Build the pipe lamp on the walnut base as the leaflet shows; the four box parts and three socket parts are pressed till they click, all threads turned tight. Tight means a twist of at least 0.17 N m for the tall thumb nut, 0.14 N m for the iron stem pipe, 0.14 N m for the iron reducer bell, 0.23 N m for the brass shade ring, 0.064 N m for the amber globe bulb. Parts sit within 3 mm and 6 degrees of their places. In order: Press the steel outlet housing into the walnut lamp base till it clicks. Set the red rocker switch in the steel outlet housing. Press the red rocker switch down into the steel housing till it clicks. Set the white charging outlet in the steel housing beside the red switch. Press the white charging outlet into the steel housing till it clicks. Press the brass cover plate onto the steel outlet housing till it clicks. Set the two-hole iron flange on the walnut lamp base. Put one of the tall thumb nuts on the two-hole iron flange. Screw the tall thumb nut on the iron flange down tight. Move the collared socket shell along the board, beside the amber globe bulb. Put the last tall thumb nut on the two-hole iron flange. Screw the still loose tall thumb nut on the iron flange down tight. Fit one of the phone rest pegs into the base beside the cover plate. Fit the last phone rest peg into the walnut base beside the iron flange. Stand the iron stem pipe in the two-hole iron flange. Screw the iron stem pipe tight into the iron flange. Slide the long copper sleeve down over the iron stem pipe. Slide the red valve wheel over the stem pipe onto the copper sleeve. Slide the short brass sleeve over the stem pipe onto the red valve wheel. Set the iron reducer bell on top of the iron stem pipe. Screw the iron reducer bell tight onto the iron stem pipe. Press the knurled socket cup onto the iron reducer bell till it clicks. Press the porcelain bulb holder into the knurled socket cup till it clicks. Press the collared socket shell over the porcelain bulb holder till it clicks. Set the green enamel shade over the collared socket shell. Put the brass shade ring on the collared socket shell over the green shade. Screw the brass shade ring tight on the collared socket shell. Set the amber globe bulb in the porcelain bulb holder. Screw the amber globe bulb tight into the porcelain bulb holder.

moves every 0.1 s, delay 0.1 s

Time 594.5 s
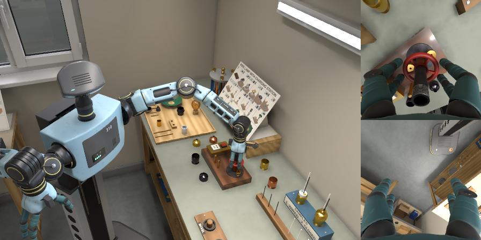C536 R407687382500600500550500587112t519434631i519566631m481566631r481434631e338653408 L571764523501600500472500404074t519545631i519455631m481455631r481545631e508679555

Li500499500
hold
L499498500
L499493500
L499485500
L499473501
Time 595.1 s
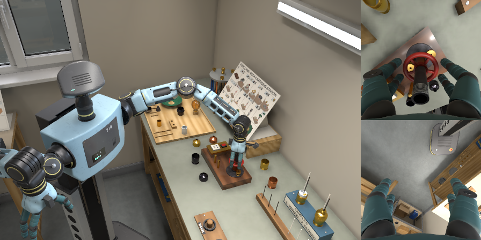C536 R407687382500600500550500587112t519434631i519566631m481566631r481434631e338653408 L571763523501600500472500404074t519546631i519455631m481455631r481545631e508678555

L499463501
L499458501
L499458501
L499463501
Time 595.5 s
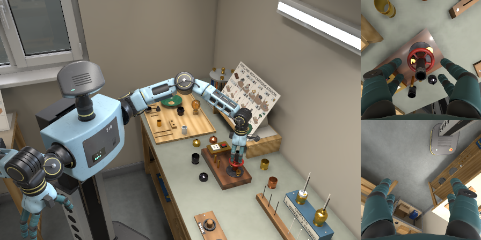C536 R407687382500600500550500587112t519434631i519566631m481566631r481434631e338653408 L572751523501600499472500404074t519546631i519455631m481455631r481545631e506674557

L499469500
L499480500
L499489500
hold
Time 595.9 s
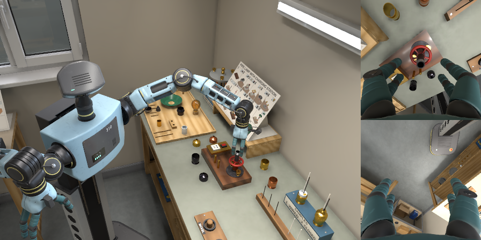C536 R407687382500600500550500587112t519434631i519566631m481566631r481434631e338653408 L572742523501600499472500404074t519546631i519455631m481455631r481545631e504669557

hold
hold
L494497505500497500500t500489501i500509500m500509500r500491500
L488496511500494500500t500487501i500512500m500511500r500488500
L479496521500490500500t500488500i500512500m500511500
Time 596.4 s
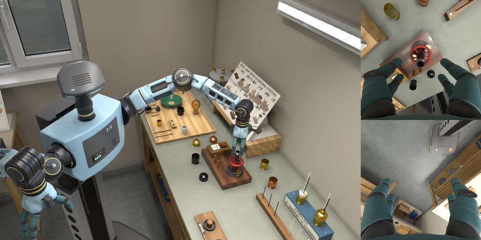C536 R407687382500600500550500587112t519434631i519566631m481566631r481434631e338653408 L571741524501600500472500404072t519544631i519456631m481456631r481544631e504669558

L471498530500486500500t500490500i500512500m500511500r500488500
L462502539500480501500t500495500i500505500m500505500r500495500
L454507546500475501500t500496500i500505500m500505500r500495500
L448513552500471501500t500497499i500504499m500504499r500496499e462508564
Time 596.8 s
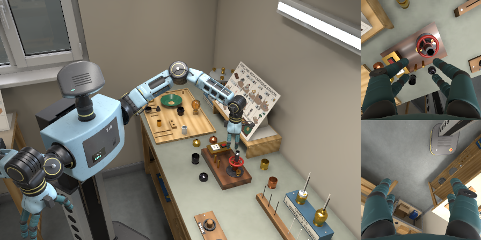C536 R407687382500600500550500587112t519434631i519566631m481566631r481434631e338653408 L562740534501600500490500400043t519529631i519470631m481469631r481531631e496665574

L444517555500467501500t500493498i500511498m500511498r500489498e455517566
L441520555500465501500t500497499i500504499m500504499r500496499e451515558
L440521554500463501500t500501500i500499500m500500501r500500501e448495540
L440521554500462502500t500503501i500496501m500497501r500503501e448474522
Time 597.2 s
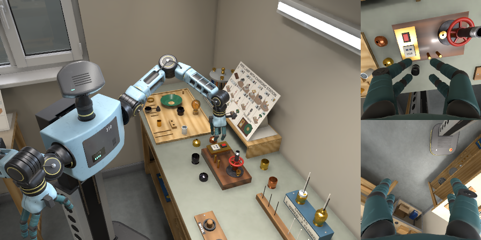C536 R407687382500600500550500587112t519434631i519566631m481566631r481434631e338653408 L546745550502600499522499403032t519524630i519476630m481475630r481524630e484669591

L440521556500460502500
L440520558501459502500
L440520560501459501500r500501500
L441519561501459501500
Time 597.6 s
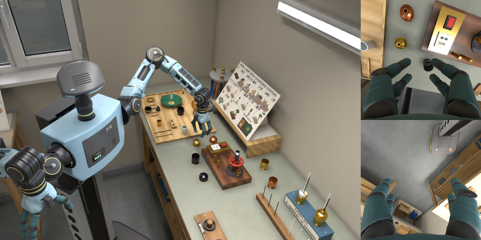C536 R407687382500600500550500586112t519434631i519566631m481566631r481434631e338653408 L527752567501600499561498421038t519527631i519473631m481473631r481527631e467659596

L441519560500459501500
L441519560501460501500
L441519559501460501500
L442519559501462501500
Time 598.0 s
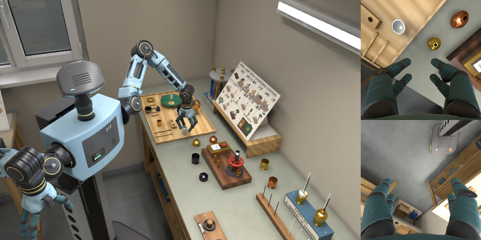C536 R407687382500600500550500587112t519434631i519566631m481566631r481434631e338653408 L508759587501600499590499457038t519527631i519473631m481473631r481527631e453651595

L443518558501463501500
L446517556501466501500
L449516553501469501500
L454514547502474501500
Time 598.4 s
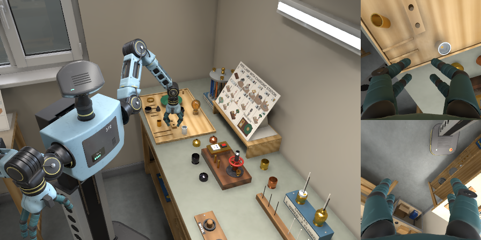C536 R407687382500600500550500587112t519434631i519566631m481566631r481434631e338653408 L489766605501600498600499498038t519527631i519473631m481473631r481527631e445650595

L459513542502478501500
L466511535502483501500
L472509529501486501500
L481510520
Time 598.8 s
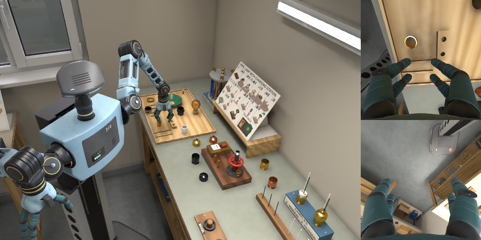C536 R407687383500600500550500587112t519434631i519566631m481566631r481434631e338653408 L474771620501600499596500526038t519527631i519473631m481473631r481527631e439653598

L489510512
L495508506
hold
L499501501501500500500
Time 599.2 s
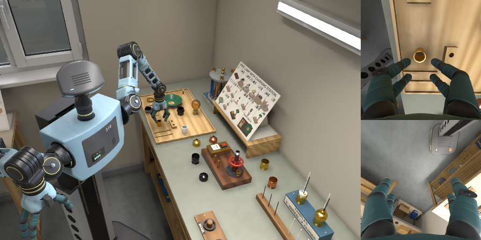C536 R407687383500600500550500587112t519434631i519566631m481566631r481434631e338653408 L471774624500600499595500532038t519527631i519473631m481473631r481527631e438655599

L500500500
hold
hold
hold
hold
